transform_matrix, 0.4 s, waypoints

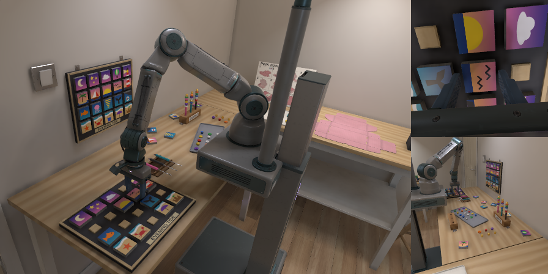R 312 405 838, 0 0 -100, 100 1 0, 55. Base. Camera -259 1006 1536, 40 -78 -48, -86 -50 9
matrix: -0.012 1.000 0.004 0.312 1.000 0.012 0.003 0.405 0.003 0.004 -1.000 0.838; gripper: 0.055
base: 0.000 0.000 0.000

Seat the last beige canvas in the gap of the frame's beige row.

matrix: 0.013 1.000 0.006 0.336 1.000 -0.013 0.003 0.351 0.003 0.006 -1.000 0.900; gripper: 0.058
